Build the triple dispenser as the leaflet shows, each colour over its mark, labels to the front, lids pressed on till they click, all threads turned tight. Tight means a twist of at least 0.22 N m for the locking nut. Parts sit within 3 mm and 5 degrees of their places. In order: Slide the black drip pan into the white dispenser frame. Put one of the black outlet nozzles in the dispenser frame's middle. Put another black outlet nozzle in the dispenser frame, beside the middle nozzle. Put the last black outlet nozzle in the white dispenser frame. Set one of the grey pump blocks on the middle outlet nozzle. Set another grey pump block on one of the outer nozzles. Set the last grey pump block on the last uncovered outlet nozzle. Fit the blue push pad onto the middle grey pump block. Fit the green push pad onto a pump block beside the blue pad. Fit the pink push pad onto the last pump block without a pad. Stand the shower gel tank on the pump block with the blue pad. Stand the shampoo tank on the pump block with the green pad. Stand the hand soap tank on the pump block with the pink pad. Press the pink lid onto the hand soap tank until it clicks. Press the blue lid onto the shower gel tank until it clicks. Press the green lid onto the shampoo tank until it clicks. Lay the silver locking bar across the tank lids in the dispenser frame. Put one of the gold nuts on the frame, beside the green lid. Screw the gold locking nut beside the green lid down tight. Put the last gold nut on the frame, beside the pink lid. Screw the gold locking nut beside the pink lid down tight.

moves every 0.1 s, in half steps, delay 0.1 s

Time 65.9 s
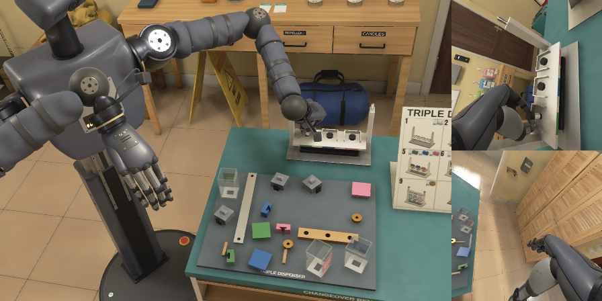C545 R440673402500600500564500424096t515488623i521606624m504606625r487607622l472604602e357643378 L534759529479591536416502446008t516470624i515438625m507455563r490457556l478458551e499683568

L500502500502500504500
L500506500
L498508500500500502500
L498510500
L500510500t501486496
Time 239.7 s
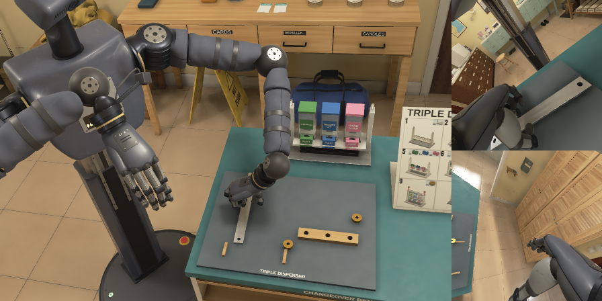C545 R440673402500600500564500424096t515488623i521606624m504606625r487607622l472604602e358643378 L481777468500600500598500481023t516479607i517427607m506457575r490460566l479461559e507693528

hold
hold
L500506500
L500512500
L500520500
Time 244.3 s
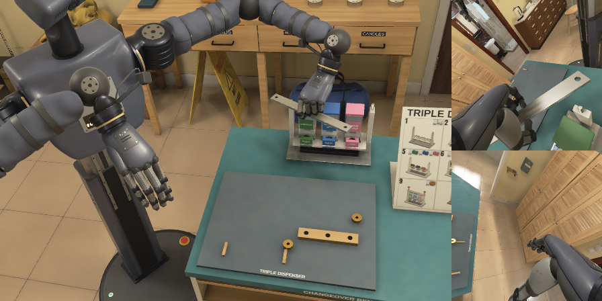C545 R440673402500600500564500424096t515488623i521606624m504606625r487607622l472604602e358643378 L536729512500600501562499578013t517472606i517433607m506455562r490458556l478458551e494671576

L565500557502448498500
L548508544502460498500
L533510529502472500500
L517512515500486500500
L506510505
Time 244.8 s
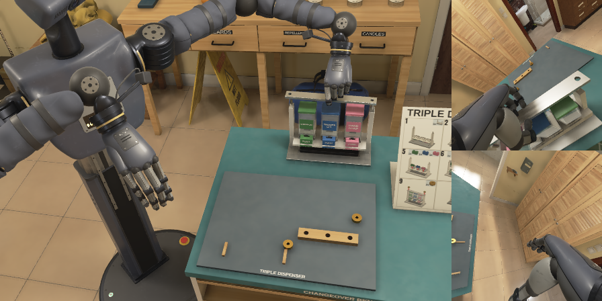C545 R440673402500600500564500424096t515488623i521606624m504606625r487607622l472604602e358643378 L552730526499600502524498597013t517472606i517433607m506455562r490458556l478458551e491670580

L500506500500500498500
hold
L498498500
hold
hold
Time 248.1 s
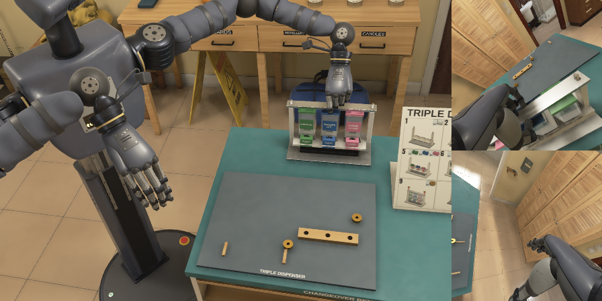C545 R440673402500600500564500424096t515488623i521606624m504606625r487607622l472604602e358643378 L552738526499600501521499598013t517472606i517433607m506455562r490458556l478458551e492671579

hold
Lt501496499i501505498r500499500
Lt500499500i500502500
L500498500t500501500i500499500r500501500
L500496500t500502500i500498500r500501500
Lt500504501i500496500
L498496500t499504500i499496500
L498492500t499504500m500501502r500500502l500501501
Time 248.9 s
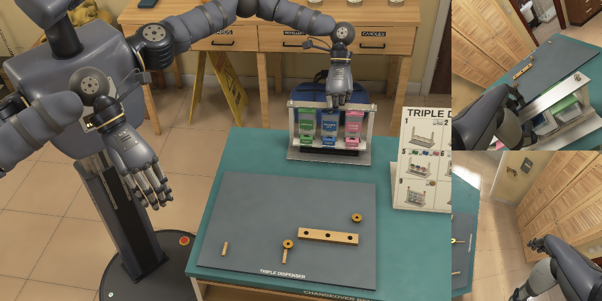C545 R440673402500600500564500424096t515488623i521606624m504606625r487607622l472604602e358643378 L552738526499600501521499598018t517475607i517430608m506455562r490458556l478458551e492671579

L500484500m500502507r500500504l500501503
L500474500m500502507r500501503l501502506
L500466500m500501507r500501506
L500470500m500500505l500501502
L498480500m500500504r500500504l500500502
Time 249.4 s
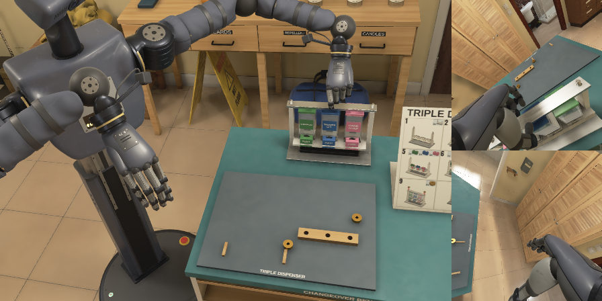C545 R440673402500600500564500424096t515488623i521606624m504606625r487607622l472604602e358643378 L552732526499600501521499598021t516478607i517428608m506457570r490460562l479461556e491670580

Lr500500502l500500502
L500498500r500500502
Ll501500502
hold
Lm500500501
Lt501502504i500496506m499500505
Lt501511513i501486515m499498521
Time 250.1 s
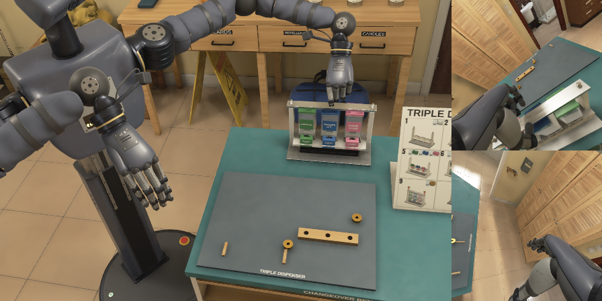C545 R440673402500600500564500424096t515488623i521606624m504606625r487607622l472604602e358643378 L552730526499600501521499598021t516478607i517428608m506457574r490460566l479461559e491670580

Lt503523517i503475516m498477542
Lt498530512i504472509m500445545
Lt499522505i505484503m501446530
Lt498511499i505495500m502461510
Lt499504499i504498500m501481500
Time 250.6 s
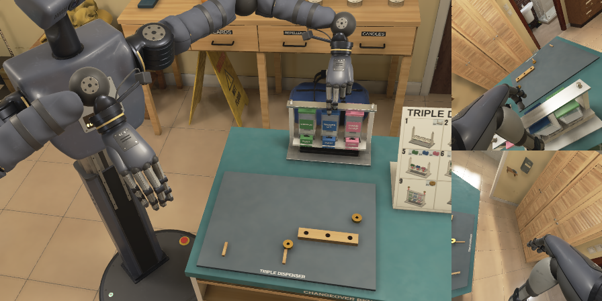C545 R440673402500600500564500424096t515488623i521606624m504606625r487607622l472604602e358643378 L552730526499600501521499598089t516508624i520396624m505413625r490460566l479461559e491670580

hold
hold
hold
L500494496t500495501i500504501m500504500
L499490490500498500500t500489501i500512501m500512500
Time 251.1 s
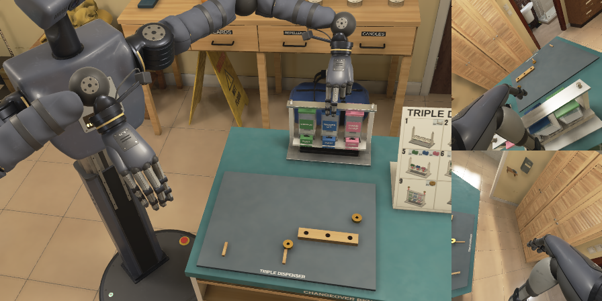C545 R440673402500600500564500424096t515488623i521606624m504606625r487607622l472604602e358643378 L552730526499600501521499598096t515512623i524394624m506394625r490460566l479461559e491670580

L500488474500494500500t500487501i500512501m500512500
L500490454500488500500t500488500i500512500m500512500
L504492425500482500500t500488500i500511500m500512500
L506496403500478500500t500488500i500511500m500512500
L508502385500476498500t500486500i500511500m500512500
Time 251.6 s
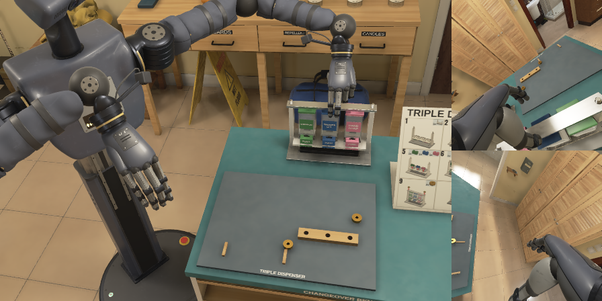C545 R440673402500600500564500424096t515488623i521606624m504606625r487607622l472604602e358643378 L552728516498600501512499599070t515495624i524411626m506410625r490460566l479461559e493670578

L510508379500474498500t500488500i500511500m500512500
L512518381498474498500t500498500i500501500m500501500
L512532387498476498500t500494499i499503499m500504499r500500498l500500498
L513552396498476498500t500502500i500501500m500501500r500500501l500500501
L514570406500476498500t500497500i500505500m500504500r500500499l500501500e529518435
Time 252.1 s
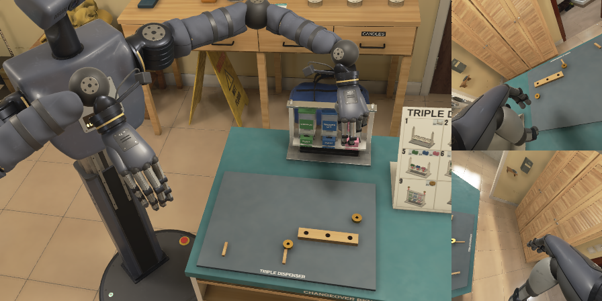C545 R440673402500600500564500424096t515488623i521606624m504606625r487607622l472604602e358643378 L555732485499600500490499599046t515482624i524422626m506422625r490460565l479461559e501675565

L513588415500478498500i500502500r500500501l500500501e526524429
L515596420500478498500t500497500
L512602425500478498500t500492499i500503499m500504499r500500499l500499499
L512596429500480498500t500498500i500502500m500501500r500500501l501500500
L511584441500484498500t500501500i500501500
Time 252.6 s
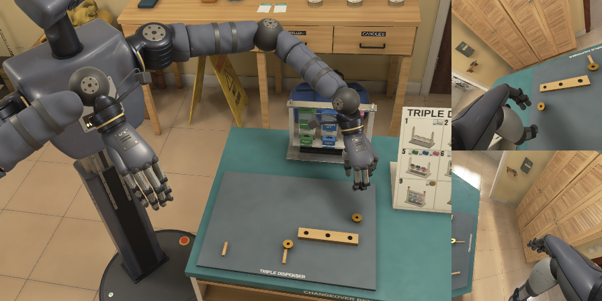C545 R440673402500600500565500424096t515488623i521606624m504606625r487607622l472604602e358643378 L558754461499600500469500595037t515478624i524426625m506426625r490460566l478461559e507683545

L508566455500486498500r500500501
L506544473500490498500t500503500
L503528488
L504512496500498498500
hold
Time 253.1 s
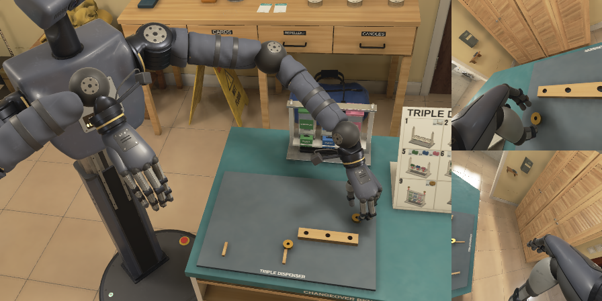C545 R440673402500600500564500424096t515488623i521606624m504606625r487607622l472604602e358643378 L560770450499600500459500591038t515479624i524427625m506427625r490460566l479461559e508692531

L500500500
hold
L500502502
L500506502
L500514502
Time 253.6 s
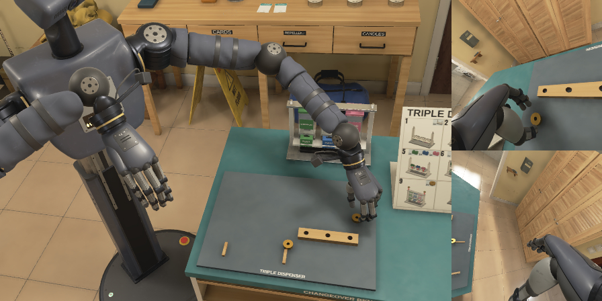C545 R440673402500600500564500424096t515488623i521606624m504606625r487607622l472604602e358643378 L560771450500600500459500591038t515480624i524427625m506427625r490460566l479461559e507692531

L498526500e499506490
L500534500
L500528500
L498520502
L500508500
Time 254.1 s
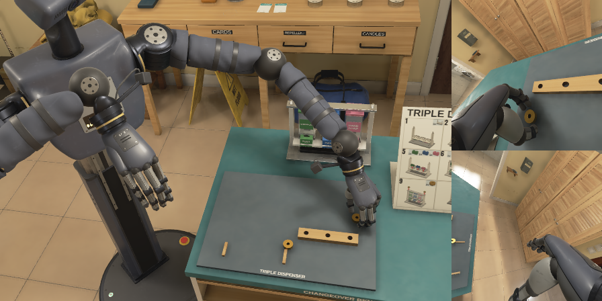C545 R440673402500600500564500424096t515488623i521606624m504606625r487607622l472604602e358643378 L560777450500600500459500591038t515480624i524427625m506427625r490460566l479461559e507695529

hold
hold
Lt500496500i500503500m500504500
Lt500489500i500511500m500511500
Lt500496500i500501500m500502500r500500499
Li500501500m500502500r500500499
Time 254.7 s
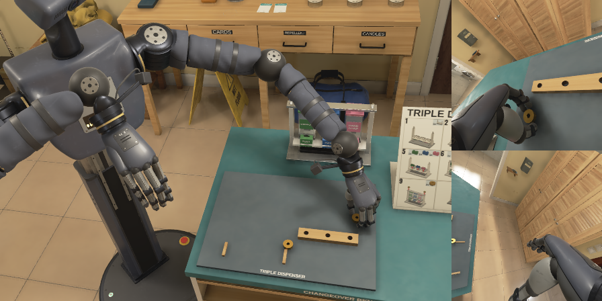C545 R440673402500600500564500424096t515488623i521606624m504606625r487607622l472604602e358643378 L560778450500600500459500591026t515474624i524433625m506433625r490460566l479461559e507696528

Lt500501500i500502500m500501500
Lt500495499m500505499
Lt501490498i499506499m500506498r500500498l500500498
Lt500496500i500503500m500503500r500500501l500500501
Lt500499500i500501500m500501500r500500501l500500501
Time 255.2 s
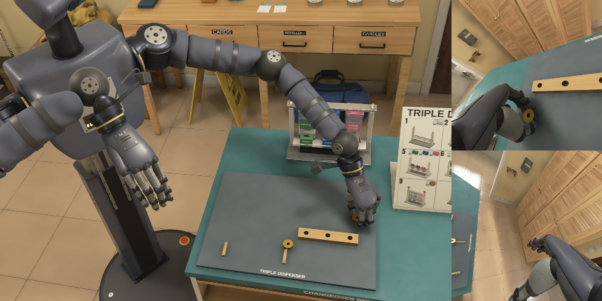C545 R440673402500600500564500424096t515488623i521606624m504606625r487607622l472604602e358643378 L560778450500600500459500591022t515472624i523435625m506435625r490460565l479461558e507696528

Lt500495499i500503499m500503499r500500499l500500499
Lt501490497i499505498m500505498r500500497
Ll501500497
Lt501489497i499505499m500506498r500500497l501499497
L500494500t500494499i500503500m500504499r500500497
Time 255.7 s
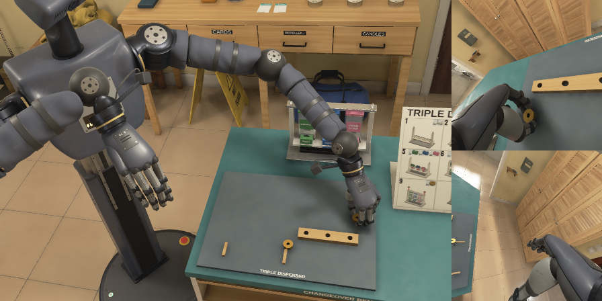C545 R440673402500600500564500424096t515488623i521606624m504606625r487607622l472604602e358643378 L560778450500600500459500591020t516471624i523436625m506435625r490460563l479461557e507696528

L500488500l500500498
L500478500i500504499r500500497l500500498
L500470500l500500498
L500464500
L498466500t500492498i499503499r500499498l500499498
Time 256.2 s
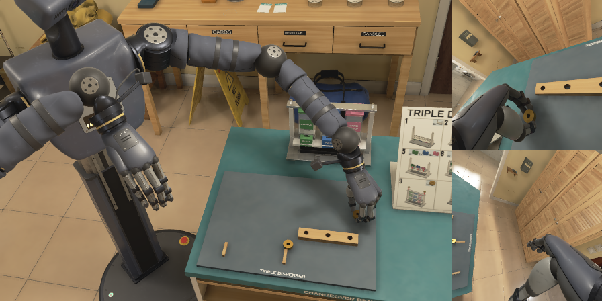C545 R440673402500600500564500424096t515488623i521606624m504606625r487607622l472604602e358643378 L560773450500600500459500591021t515472624i524437625m506436625r490460559l479460553e507693530

L500474502
L500482500
Lr499499499l500499499
L498496500
hold
